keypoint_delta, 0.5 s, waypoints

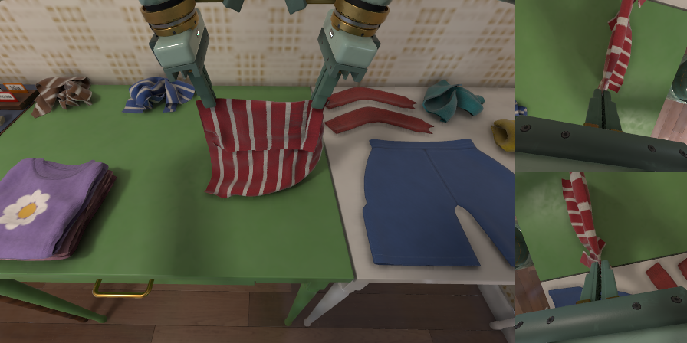R 107 241 369, -18 98 5, 0 -5 100, 4. L -86 240 369, 20 98 6, 1 6 -100, 2. Base. Head 0 50. Camera 1247, 0 77 64, 100 0 0

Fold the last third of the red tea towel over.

R506436435496500506496500497 L501436433502500507502500498 B500500500
